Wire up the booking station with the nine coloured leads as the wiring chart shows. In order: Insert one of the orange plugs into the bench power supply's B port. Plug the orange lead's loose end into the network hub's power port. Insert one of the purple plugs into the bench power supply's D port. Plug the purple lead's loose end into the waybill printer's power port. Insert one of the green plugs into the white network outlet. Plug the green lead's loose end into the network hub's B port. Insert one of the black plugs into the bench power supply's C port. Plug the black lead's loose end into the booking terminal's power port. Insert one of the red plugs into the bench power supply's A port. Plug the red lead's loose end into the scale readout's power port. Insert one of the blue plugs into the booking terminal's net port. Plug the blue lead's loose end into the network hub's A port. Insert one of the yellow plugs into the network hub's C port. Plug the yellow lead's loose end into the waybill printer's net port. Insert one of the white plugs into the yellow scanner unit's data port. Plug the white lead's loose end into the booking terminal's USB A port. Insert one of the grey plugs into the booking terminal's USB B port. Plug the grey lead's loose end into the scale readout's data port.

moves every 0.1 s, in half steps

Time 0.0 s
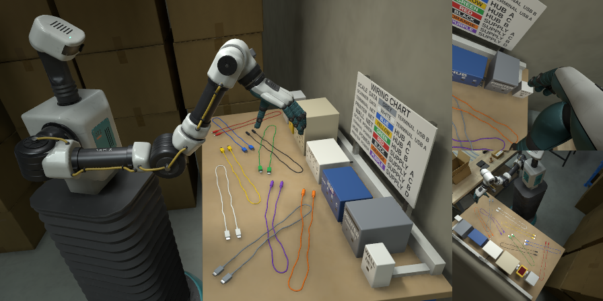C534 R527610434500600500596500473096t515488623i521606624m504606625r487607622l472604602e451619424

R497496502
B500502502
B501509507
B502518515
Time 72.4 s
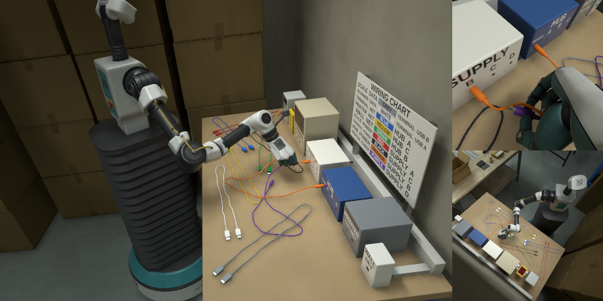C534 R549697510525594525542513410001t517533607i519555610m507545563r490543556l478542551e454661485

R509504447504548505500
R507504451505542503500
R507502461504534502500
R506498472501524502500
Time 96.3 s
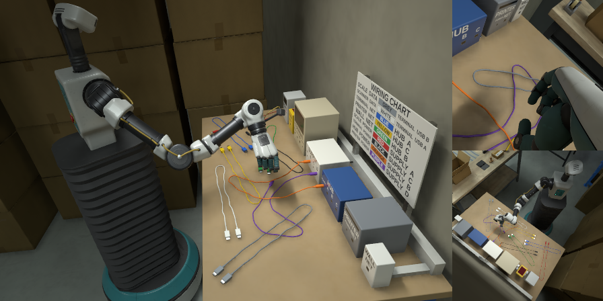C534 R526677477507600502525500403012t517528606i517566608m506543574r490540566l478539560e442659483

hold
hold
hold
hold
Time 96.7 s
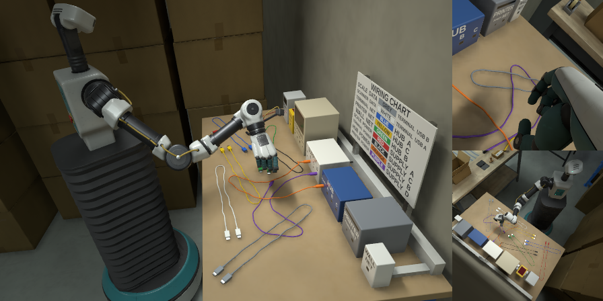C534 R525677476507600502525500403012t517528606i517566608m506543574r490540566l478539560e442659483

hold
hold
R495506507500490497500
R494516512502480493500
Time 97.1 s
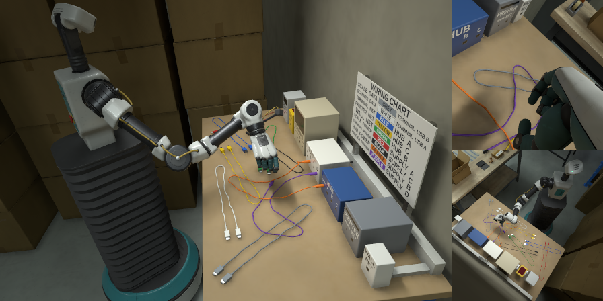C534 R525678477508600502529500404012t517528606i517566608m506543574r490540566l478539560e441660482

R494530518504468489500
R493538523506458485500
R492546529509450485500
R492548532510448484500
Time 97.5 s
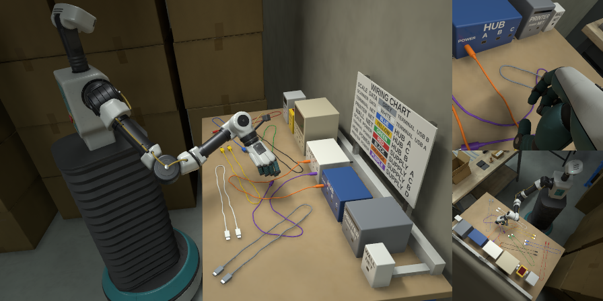C534 R525687482515598510556500417012t517528606i517566608m506543574r490540566l478539560e432663470

R493550533513446484500
R495552535514446486500
R495548532514448489500
R495542529514454492500
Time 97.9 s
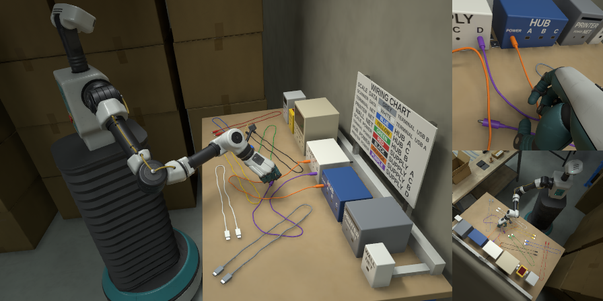C534 R524697489517595524582500442012t517528606i517566608m506543574r490540566l478539560e423659455

R497532522512464493500
R500522516509474495500
R499510508505486496500
hold
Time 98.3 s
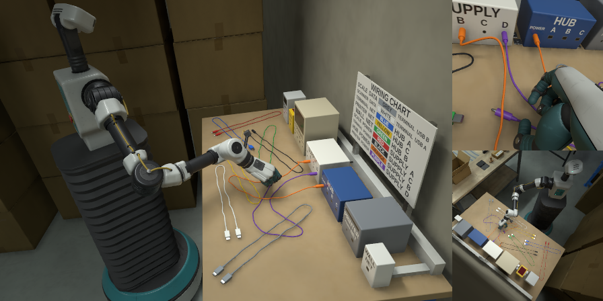C534 R524702492515594532590500456012t517528606i517566608m506543574r490540566l478539560e420656451

hold
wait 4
R501498502
hold
hold
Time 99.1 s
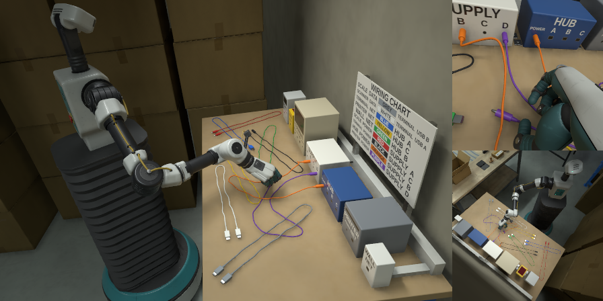C534 R524702492516593532590500456012t517528606i517566608m506543574r490540566l478539560e420656451

hold
R501522507
R504548512
R503558513
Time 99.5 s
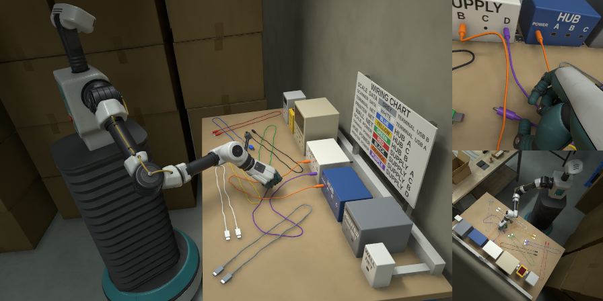C534 R524707493516593532590500456012t517528606i517566608m506543574r490540566l478539560e419662456

R502544512
R499530506
R500518503500502500500
R502508506
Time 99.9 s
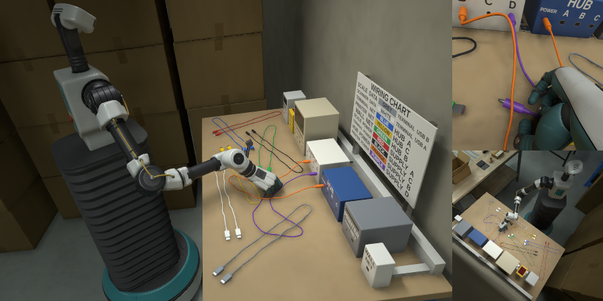C534 R525714494516593532590500456012t517528606i517566608m506543574r490540566l478539560e418667461

R504500512
R506500521t500500501
R511500527
R512500528
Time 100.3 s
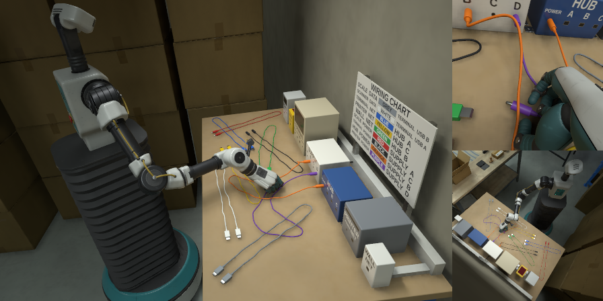C534 R527714497516593532589500455012t517528606i517566607m506543574r490540566l478539560e419670466

R512500528
R510500525
R505500519
R499500506
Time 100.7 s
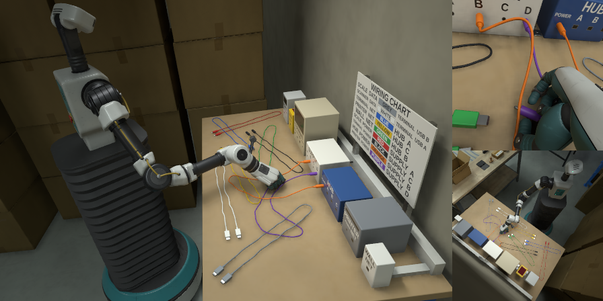C534 R529714502516593532589500455011t517528606i517566608m506543574r490540566l478539560e421672472

R495502497t501499501m500500501
R492502486
R488502482
R489502483t499499501
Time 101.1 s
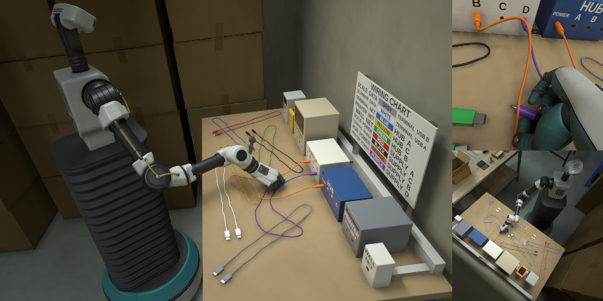C534 R528714500516593532589500455011t519528606i518566607m506543575r490540566l478539560e421671470

R491502489t498499501
R495502494i500500501
Rt497499501
hold
R496504498t497499501
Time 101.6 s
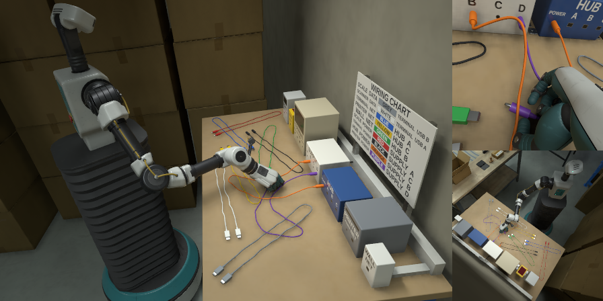C534 R527714499516593532589500455011t518528607i518566608m506543575r490540566l478539560e420670468

Rt497499501
Rt498505500i500495500
Rt499505500
Ri500495500
Ri500495500
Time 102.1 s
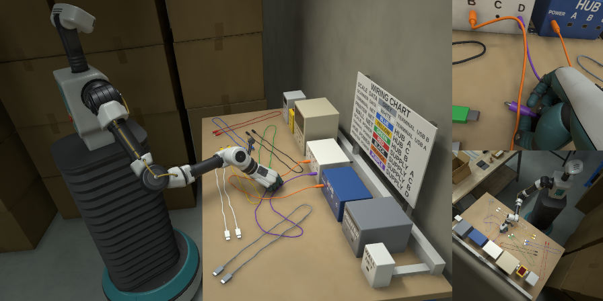C534 R527714499516593532589500455005t518532606i518561608m506543575r490540566l478539560e420670468

Ri501495500
Rt499498500i501495500
Rt499497500i500498500
Rt499503498i500496498m500500499r500500499l501500499
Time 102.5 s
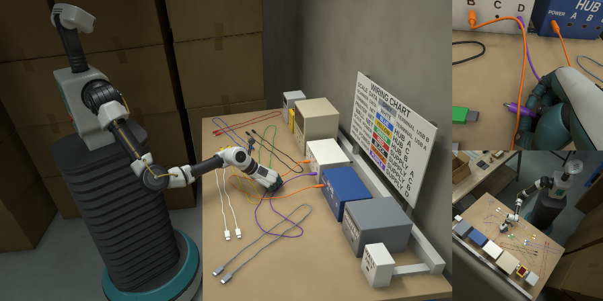C534 R527714499516593532589500455004t518531606i519557608m506543575r490540566l478539560e420670468

Rt500509497i501493496m500500497r500500497l501500497
Rt501513495i502490494
Ri502490495m500500497r500500497l501500497
Rm500500497r500500497l501500498
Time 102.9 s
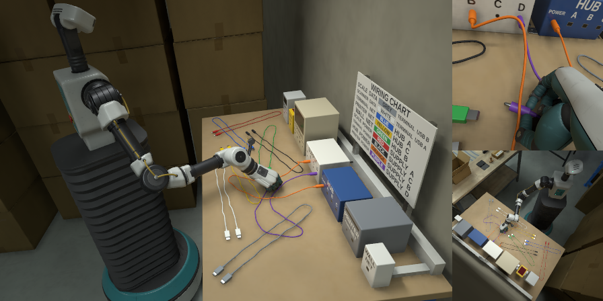C534 R527714499516593532589500455001t518534605i519556607m506543571r490540562l479540556e420670468

Rt501511495m500500497l501500498
Ri502490495m500500497r500500497l500500498
hold
R497500500t500511495i501489495m500500497r500501497l500500498
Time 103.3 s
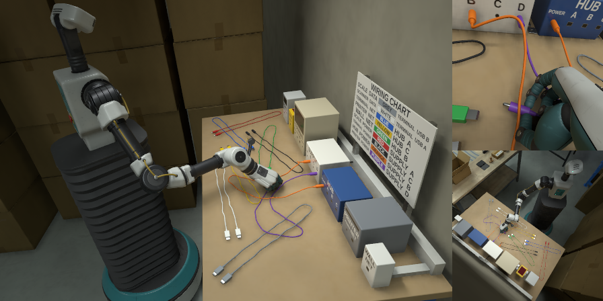C534 R527714499516593532589500455000t519535605i521556607m507544568r490540559l479540554e420670468

R497488500
R498474501m500500497r500501498l500501498
R496454511500498500500t501510496i502490495m500500497
R490440526500496500500t500507497i501493497r500501498l500501498
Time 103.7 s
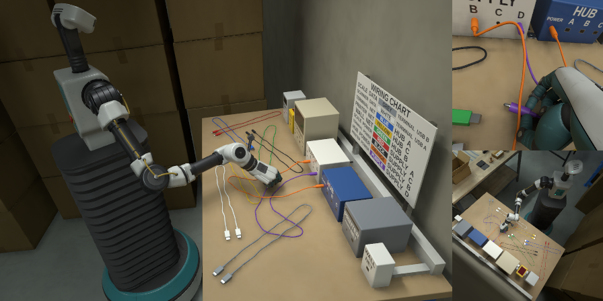C534 R527709500516593532590500456000t518534606i519556608m507544564r490541557l478541552e420669466

R480438552499490498500t500505498i501494498m500501498l500501499
R470442575500486500500i501494497r499501499l500501499
R466450589500484500500r499502500
R466454593500484500500t501506497m500501500
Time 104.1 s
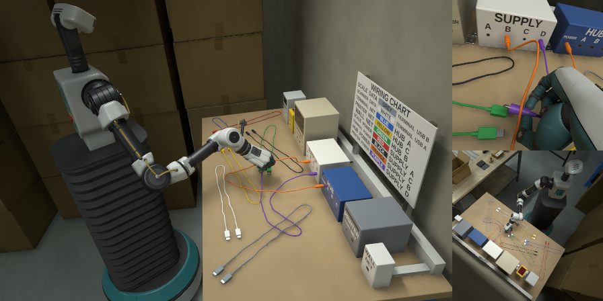C534 R521698514513593533593500464001t517534606i518556608m507545562r490543556l478542551e421670469

R466460596500482500500r500501500
R465462594500482500500
R465462594500482500500
R463462595500484500500
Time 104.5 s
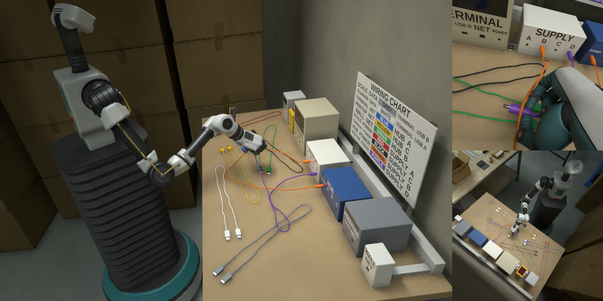C534 R514691534509593535597500476002t517534606i518556608m507545563r490543556l478542551e420678484

R465462594500484500500
R464460593500484500500
R466458586500484500500
R472458574501486502500
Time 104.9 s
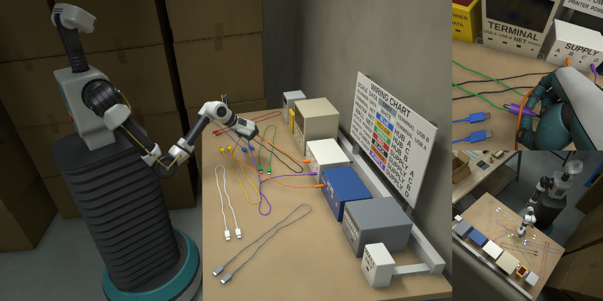C534 R508683552505593535599500486002t517534606i518556608m507545563r490543556l478542551e419682505

R482460548501490502500t501507497i502492496
R489462524t501506498i501493497
R493474508t501507497i501492496
Ri501493496
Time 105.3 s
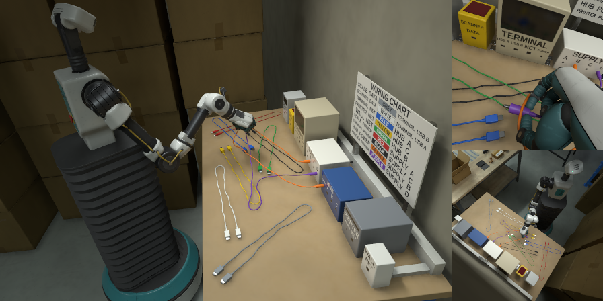C534 R506678556503593536599500490002t517534607i518556609m507545563r490543556l478542551e421681513

Rt501506497
hold
hold
B500498500
B502489500
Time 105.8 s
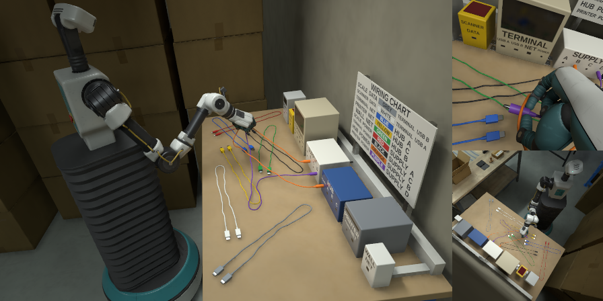C534 R506678556503593536599500490002t517534606i518556609m507545563r490543556l478542551e421680513

B505477500
B508464500
B511454501
B513446501
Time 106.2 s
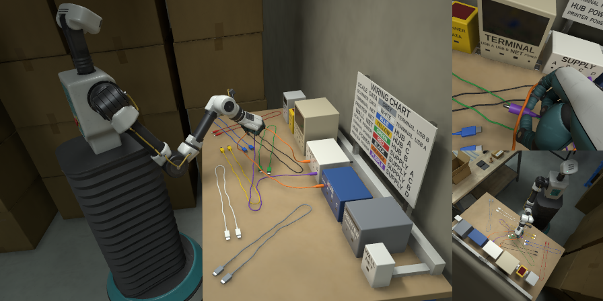C534 R518678545504593536599500490002t517534606i519556608m507545563r490543556l478542551e431680503

B513443500
B512444500
B511448501
R491492507499500498500 B510454501
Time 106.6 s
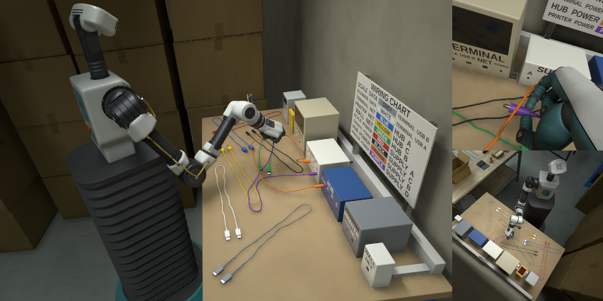C534 R536678529503593536599501490002t517534607i519556608m507545563r490543556l478542551e448681488

B508464500
B506476500
hold
hold
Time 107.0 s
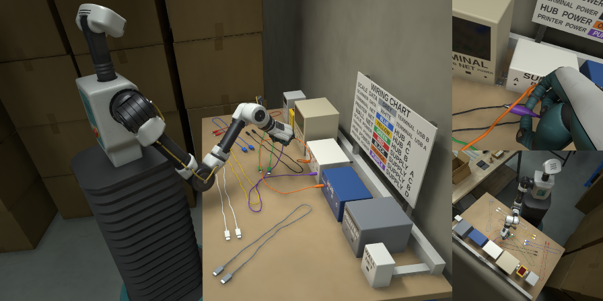C534 R542678523503593536599501490002t517534607i519556608m507545563r490543556l478542551e456681482

hold
hold
hold
hold
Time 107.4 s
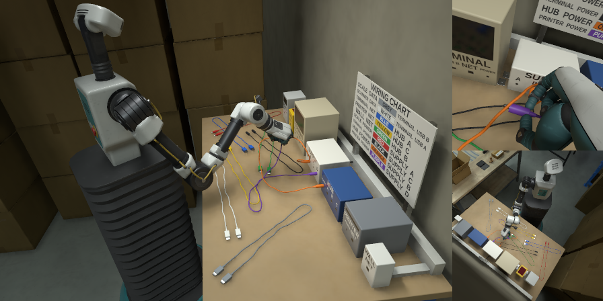C534 R541678524503593536599500490002t517534607i519556608m507545563r490543556l478542551e456681481

hold
hold
hold
R499500483500508500500
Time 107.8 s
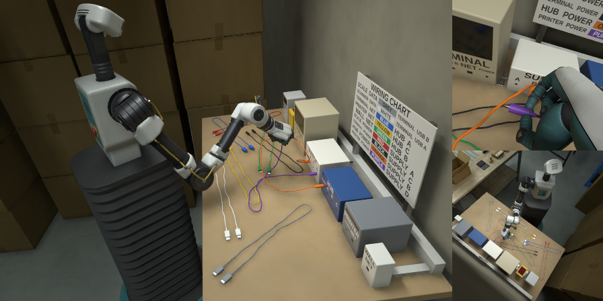C534 R542678524503593536599500490002t517534606i519556608m507545563r490543556l478542551e456681481

R503504459500516503500
R508510433500524503500
R508512417500530503500
R511516404501536504500
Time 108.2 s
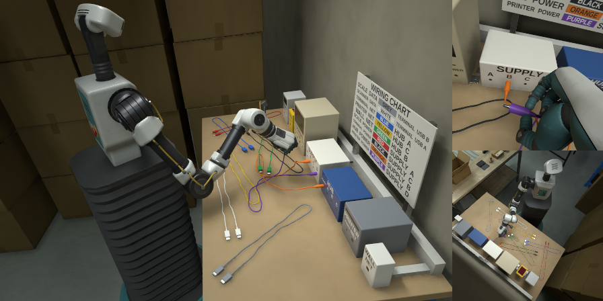C534 R544681510508593535596502472002t517534606i519556608m507545563r490543556l478542551e457681470

R512516399499540506500
R512516396499542506500
R512516396499542506500
R512518396501540504500
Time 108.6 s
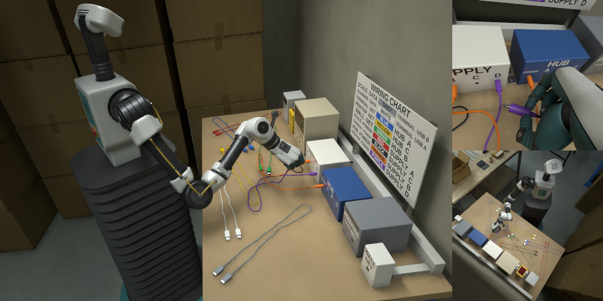C534 R547685488514594532584506446002t517534606i519556608m507545563r490543556l478542551e458676450

R512518393501542504500
R514518395501542504500
R514516395501542504500
R513518398504542505500
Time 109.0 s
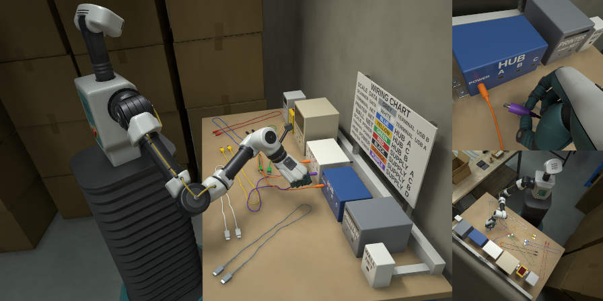C534 R550689466520594528564509424002t517534606i519556608m507545563r490543556l478542551e459666430

R512518396504542505500
R514518395504542505500
R515516396502542503500t500507497
R515518396502542503500
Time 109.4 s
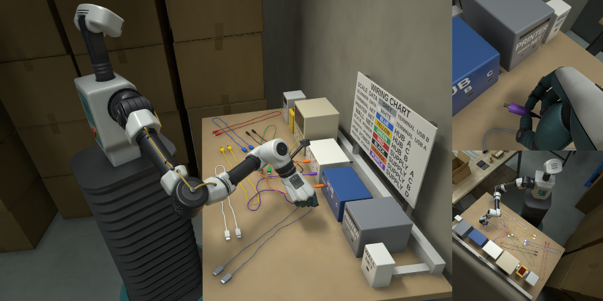C534 R553694445525594524539513409002t517534606i519556608m507545563r490543556l478542551e460651417

R513518398504542505500
R514516405504538502500t501506497
R511512414504534502500t501508497i501492496
R506510434501526502500t501506497i501493497
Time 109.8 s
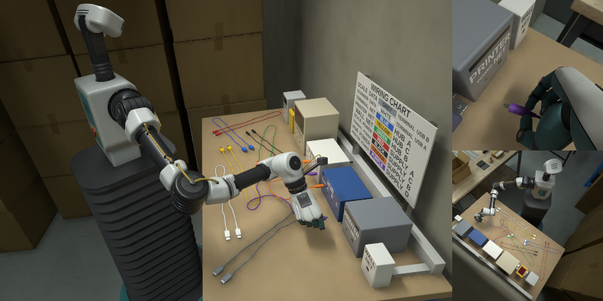C534 R556697427529593521516517403002t517534607i518556608m507545563r490543556l478542551e462643412

R506506452501520502500
R501502476
R499498493500504500500
hold
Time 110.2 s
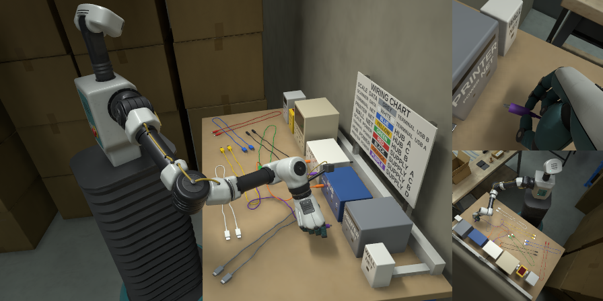C534 R557699421530593519507518402002t517534607i518556609m507545563r490543556l478542551e462643413

hold
hold
hold
hold
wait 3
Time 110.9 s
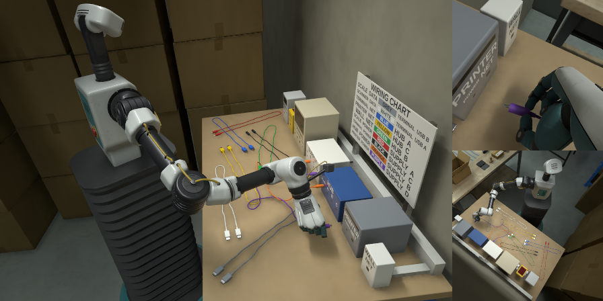C534 R557699421530593519507517402002t517534607i518556609m507545563r490543556l478542551e462643413

hold
hold
hold
R513506500500504500500
R527516502499508498500
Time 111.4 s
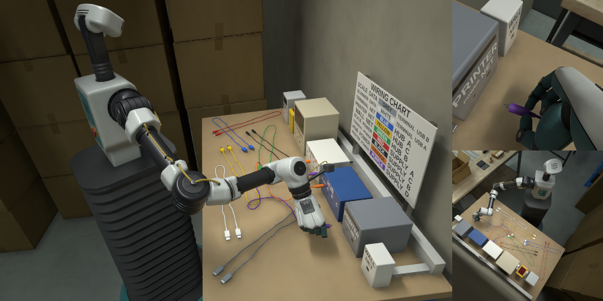C534 R557699421530594519507517402002t517534607i518556609m507545563r490543556l478542551e463646415

R538528506500510500500t501507497i502493496
R542528508499510498500t501508496i502492495
R535522508499508498500t501509495i502491494
R523512507t501511495i501490494
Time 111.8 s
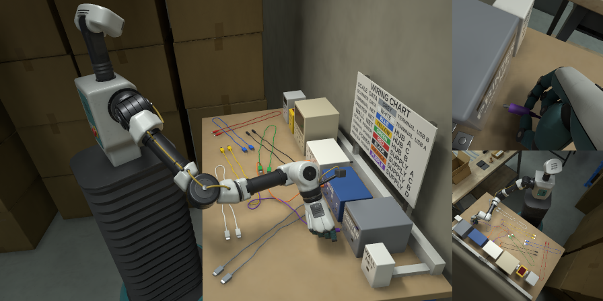C534 R566705422532593517500518402001t517534606i519556608m507545563r490543556l478542551e469658432

R510502503t501509496i501491495
Rt501506498i501494497
hold
R497498500
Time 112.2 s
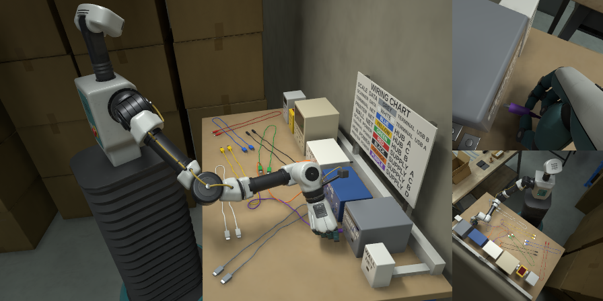C534 R568706422532593516500517401002t518534607i519556608m507545563r490543556l478542551e470659434

hold
hold
hold
hold
R500494500
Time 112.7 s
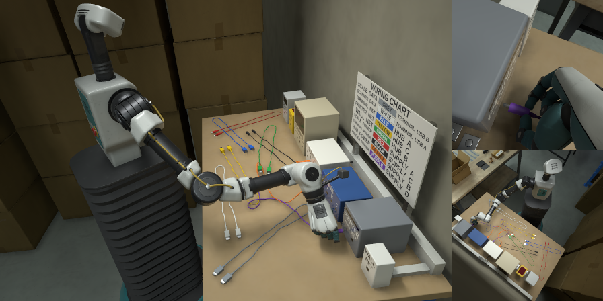C534 R568706422532593516500517401002t518534607i519556608m507545563r490543556l478542551e470659435

R503492500498498501500
R504494502
R505494503500498500500
R504496502
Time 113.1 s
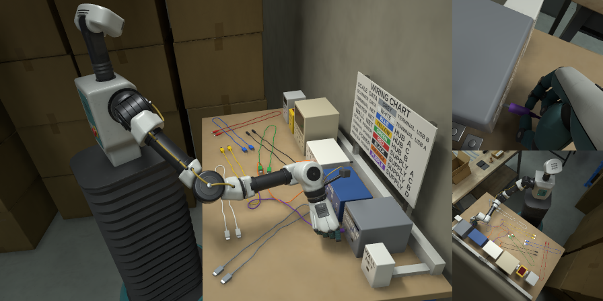C534 R569706422531594516501517401002t518534607i519556608m507545563r490543556l478542551e471659436

R506496501
R507496502
R508494504500502500500t501508496
Rt501509496i501492496
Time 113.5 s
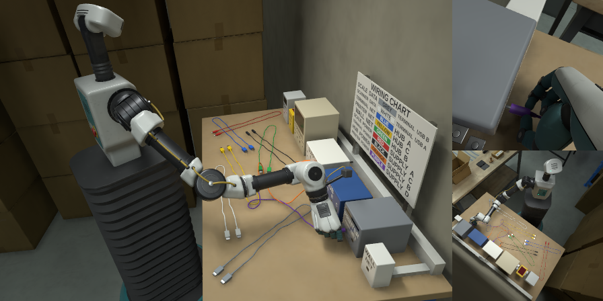C534 R570706422531594516500517401002t517534607i519556608m507545563r490543556l478542551e473659438

Rt502510495i501491495
Rt503511495i502490495
Rt503512494i502489494
Rt503513493i502488493
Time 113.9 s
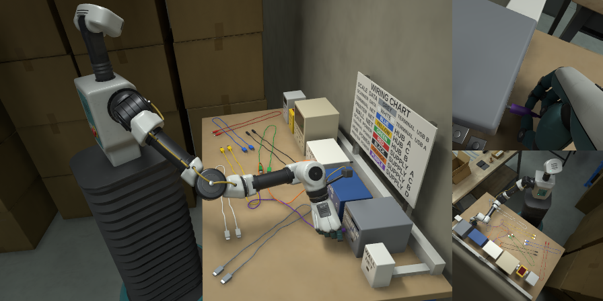C534 R570706422531594516500517401001t516534606i519556608m507545563r490543556l478542551e473659439

R504496505t504518489i504483488
R507496505500502500500t505523486i504479485
R511494507502504499500i502479484
R511492504
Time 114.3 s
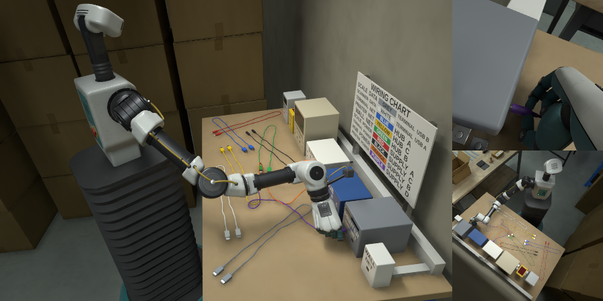C534 R571706422531594516498517402000t515535606i519556608m507545563r490543556l478542551e474659441

R511492504499502498500
R514494504
R515494506
R515494506
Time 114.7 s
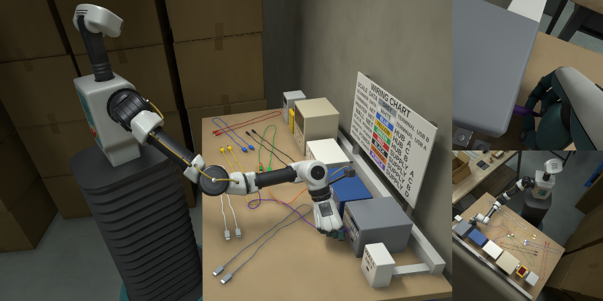C534 R572705422532594515497517401000t514535606i519556608m507545563r490543556l478542551e476658443

R515494506
R512494506
R512492506
hold
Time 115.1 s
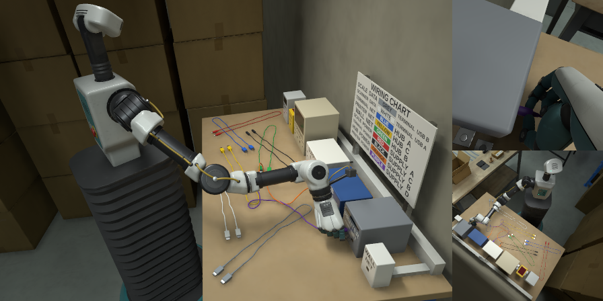C534 R573706422531594515497517401000t514535606i519556608m507545563r490543556l478542551e477658444

R507494502
R497494502
R491496502502498499500
hold
